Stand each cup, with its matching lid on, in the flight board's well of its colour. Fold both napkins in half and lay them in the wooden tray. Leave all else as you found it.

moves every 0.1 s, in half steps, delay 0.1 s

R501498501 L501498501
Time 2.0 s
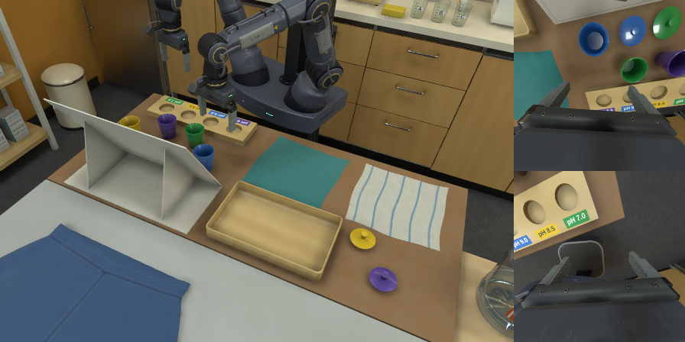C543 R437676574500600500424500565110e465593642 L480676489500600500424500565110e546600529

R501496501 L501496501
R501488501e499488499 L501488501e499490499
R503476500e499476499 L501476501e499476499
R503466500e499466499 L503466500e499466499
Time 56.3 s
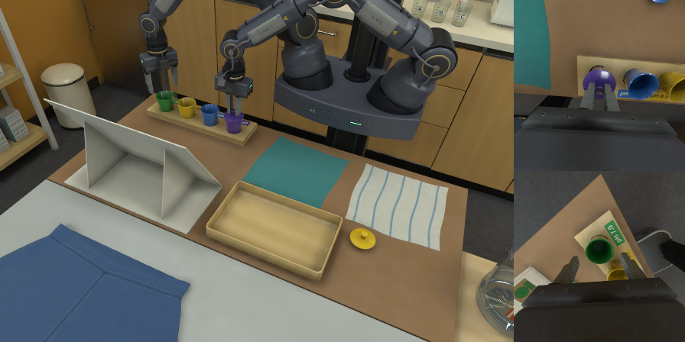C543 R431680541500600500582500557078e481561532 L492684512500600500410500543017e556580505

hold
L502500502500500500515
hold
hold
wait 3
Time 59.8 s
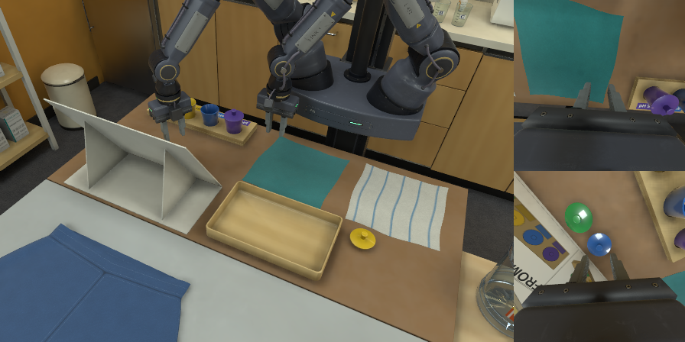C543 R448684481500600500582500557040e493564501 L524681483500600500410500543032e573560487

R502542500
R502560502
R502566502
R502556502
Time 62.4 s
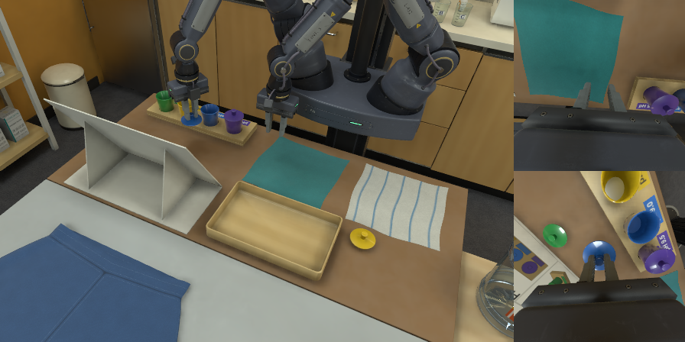C543 R460679502500600500582501557016e497554514 L524681483500600500410500543032e573560487

R538474564
R543480569
R537490562
R531500551
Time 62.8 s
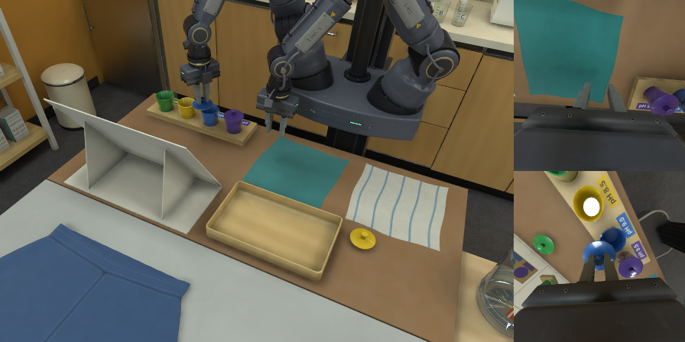C543 R468674515500600499582500557016e503547526 L524681484500600500410500543032e573560487

R519510533
R512514518
R506508509
hold
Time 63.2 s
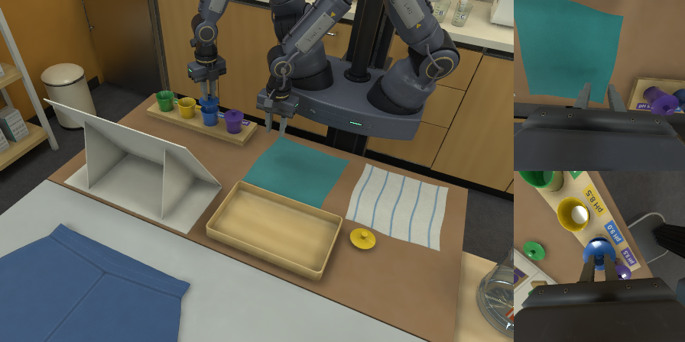C543 R471677522500600500582500557016e503546530 L524681483500600500410500543032e573560487

hold
R502498500
hold
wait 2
R502512500
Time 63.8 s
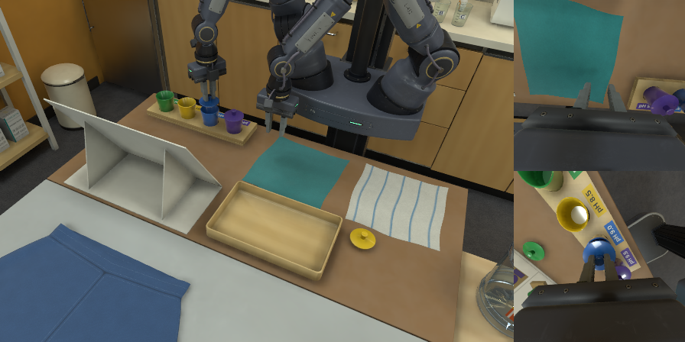C543 R471677522500600500582500557016e502546530 L524681483500600500410500543032e573560487

R502524500
R502526500
R502522500
R504518499
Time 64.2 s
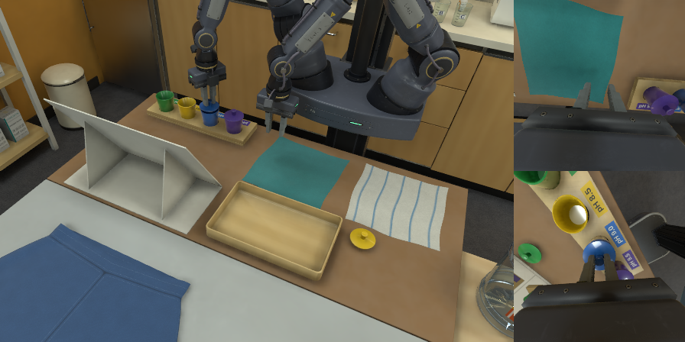C543 R471682522500600500582500557016e498549527 L524681483500600500410500543032e573560487

R504514501
R502506502
hold
hold
R502498502
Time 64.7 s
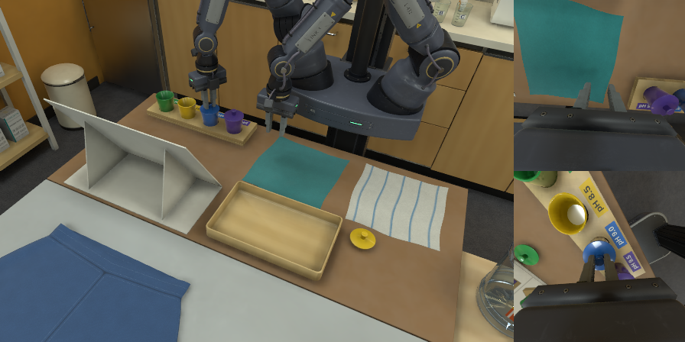C543 R471684522500600500582500557016e495551525 L524681483500600500410500543032e573560487

hold
hold
hold
R502498500500500500516
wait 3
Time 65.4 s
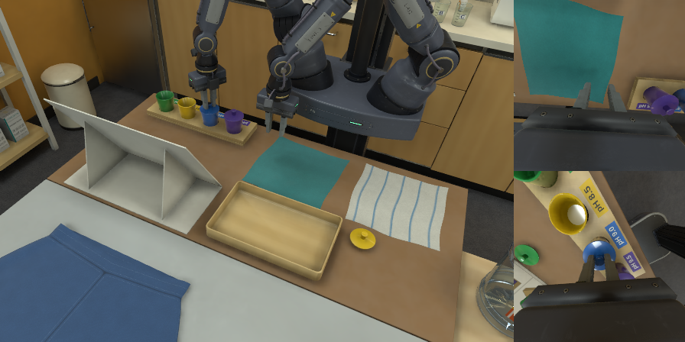C543 R471684521500600500582500557026e496551525 L524681483500600500410500543032e573560487

hold
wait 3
R502482502 L521490492
R504466499 L543482481498500500500
R512462491 L571484469
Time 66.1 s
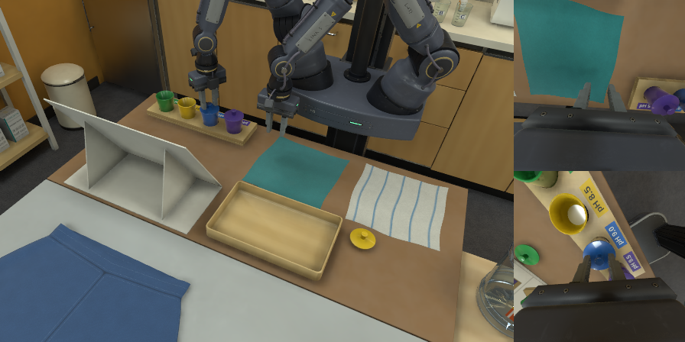C543 R471683522500600500582500557032e497550526 L525680483500600500410500543032e574559487

R522468479 L591490459
R542476457500494500500 L600496453
R558484437500488500500 L599500453
R569490427500482500500 L592504459
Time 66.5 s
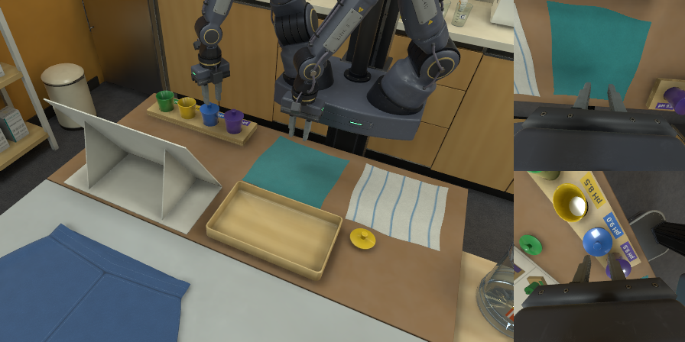C543 R476676516500600500581500559032e505546527 L543678474499600500410500543032e584552481

R572494422500478500500 L580504463
R572496424500476500500 L563504471
R572496424500476500500 L554502476
R572498424498478500500 L566496472
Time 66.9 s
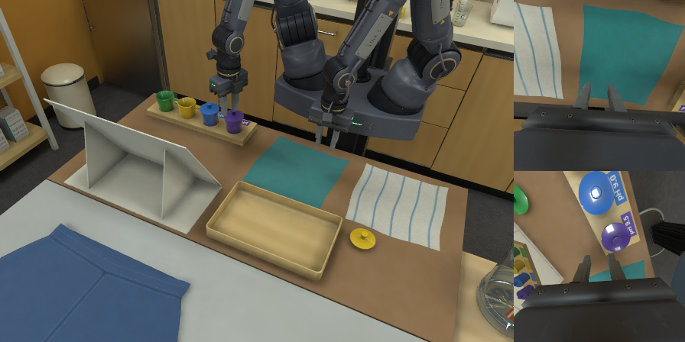C543 R493675497500600501569500572032e517544516 L562679465499600500410499543032e595549474

R572502424498478500503 L582492463
R572504424500476500500 L593494456
R572506424500476498500 L599494453
R572506426498478498500 L595496456
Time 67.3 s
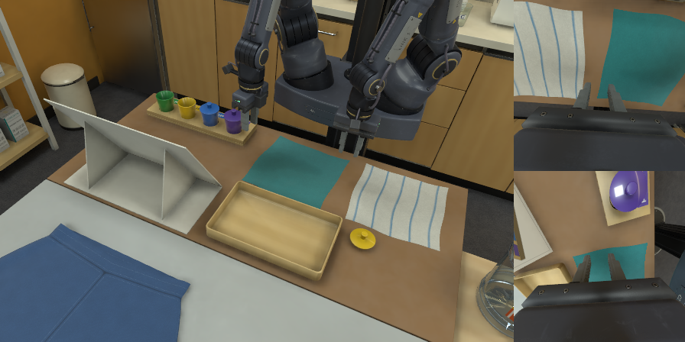C543 R506676482499600501557500582032e525545508 L577678458499600500410499543032e605547469

R570508426498478500500 L590500459
R570508426500476500500 L577504466
R572508426500476498500 L562508473
R572506426498476498500 L541514481
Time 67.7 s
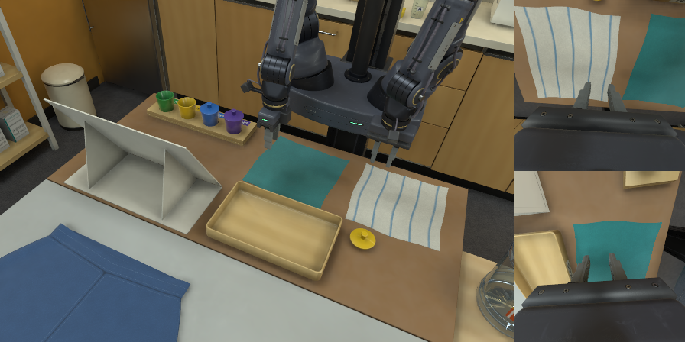C543 R522677465499600501542500591035e536549499 L597678448499600500410499543032e619546464

R572504426498476498503 L525514491
R572502426500476500500 L512508498
R569502429500478500504 L502502502
R572502426498476498500
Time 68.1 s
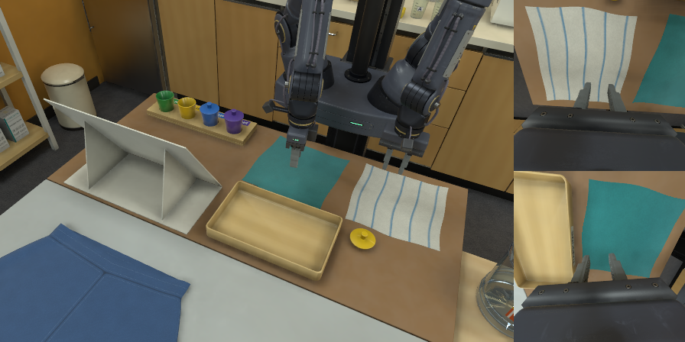C543 R538679448500600500524500597035e545555491 L603681445499600500410499543032e621547460

R572500426498476498500
R570500426500478500500
R570502426500478500500
R570502426500476500500
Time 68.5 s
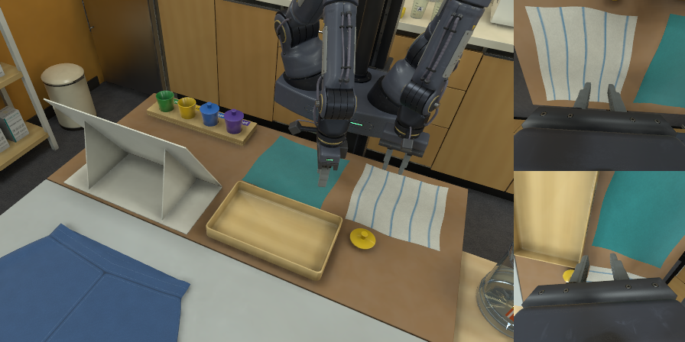C543 R554679431500600500507500600039e554563484 L603681445500600500410500543032e621547460

R569502427498478500500
R567506429498488498500
R562508436
R552508446
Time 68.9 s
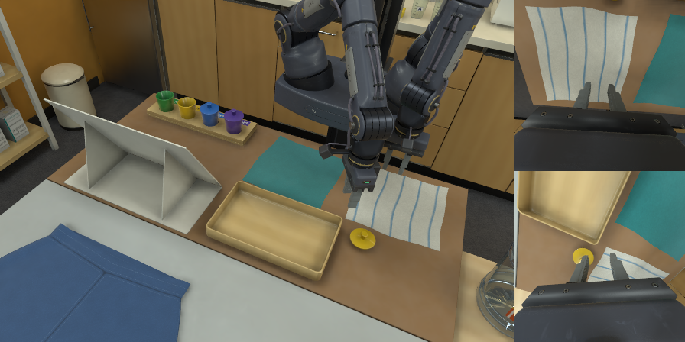C543 R570680414500600500492500600039e561574476 L603681445500600500410500543032e621547460

R542510457
R525512472
R515514485
R507508494
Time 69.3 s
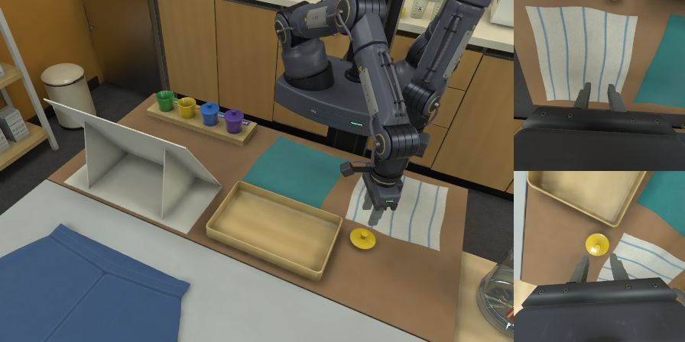C543 R579683404500600500493500600039e565585471 L603681445500600500410500543032e620547460

hold
hold
hold
R498498502500498500500
hold
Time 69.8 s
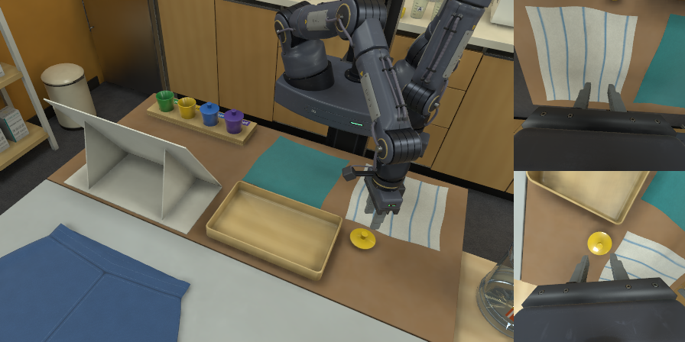C543 R580684403500600500493500600039e566587470 L603681445500600500410500543032e621547460

hold
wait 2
L496498503
R497498505
hold
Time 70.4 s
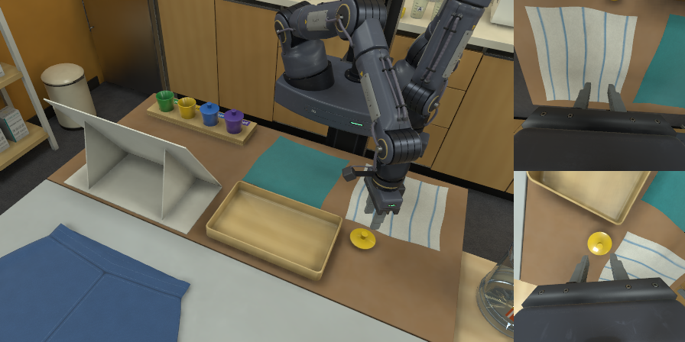C543 R580684403500600500492500600039e566587470 L603681445500600500410500543032e620547460

L498500502
R498498502
hold
R498510502
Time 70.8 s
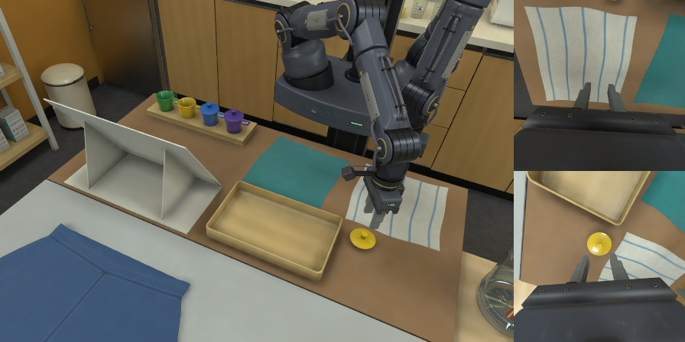C543 R580684404500600500492500600039e566587470 L603681445500600500410500543032e620547460

R498530502
R496552503
R496564503
R496562503 L498498502
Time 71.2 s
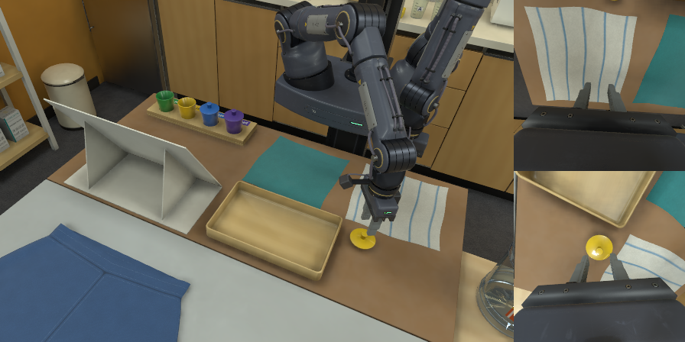C543 R579693404500600500492500600039e566590469 L603681445500600500410500543032e620547460

R498546502
R498526502
hold
hold
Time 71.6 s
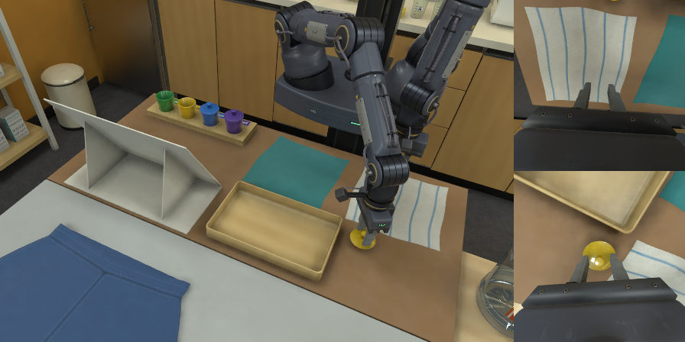C543 R579702404500600500492500600039e566597466 L603681445500600500410500543032e620547460

R500498502500500500461
hold
R498498502
hold
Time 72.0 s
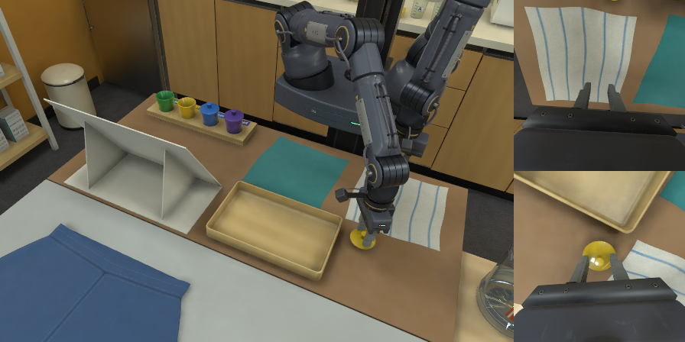C543 R579702404500600500492500600039e566598466 L603681445500600500410500543032e620547460

hold
hold
hold
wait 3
R498478502
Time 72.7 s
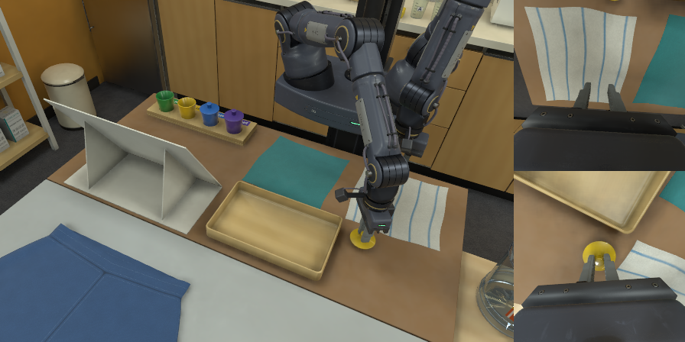C543 R579702404500600500492500600017e566597466 L603681445500600500410500543032e620547460

R493456507
R476442523
R456442544
R436450558
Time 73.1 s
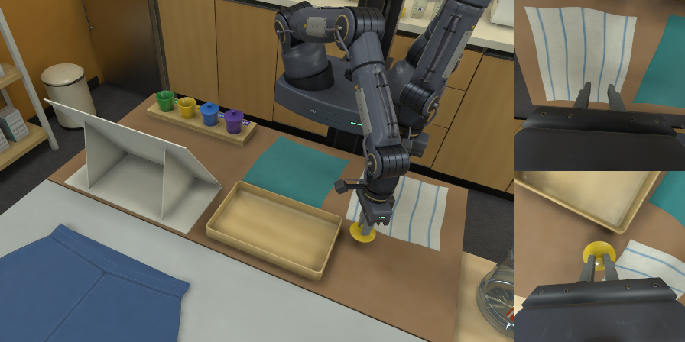C543 R577694406500600500492500600017e565590469 L603681445500600500410500543032e620547460

R426460568
R421468574
R421472574
R421476574
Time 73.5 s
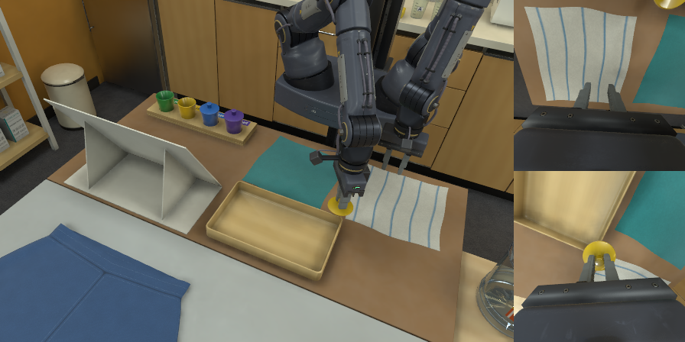C543 R560685421500600500492500600017e554569478 L603681445500600500410500543032e620547460

R420478576e442448536
R418478576
R421480573
R419480574500502500500
